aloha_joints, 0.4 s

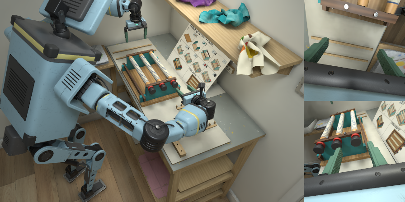R joints 64 79 -43 82 -19 69 -95, 508 -415 161, 33 91 -24, 94 -34 0, 56. L joints 129 12 -92 63 -82 94 -59, 612 72 194, 0 0 -100, -94 34 0, 110. Torso joints 370. Base. Camera -256 -940 992, 50 49 -71, 72 -69 3
[2.256, 0.213, -1.601, 1.106, -1.426, 1.647, -1.024, 1.00, 1.122, 1.376, -0.754, 1.435, -0.335, 1.200, -1.650, 0.51, 0.370, 0.000, 0.000, 0.000]

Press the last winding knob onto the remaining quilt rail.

[2.259, 0.211, -1.601, 1.101, -1.426, 1.650, -1.027, 1.00, 1.160, 1.405, -0.751, 1.439, -0.395, 1.223, -1.586, 0.51, 0.370, 0.000, 0.000, 0.000]
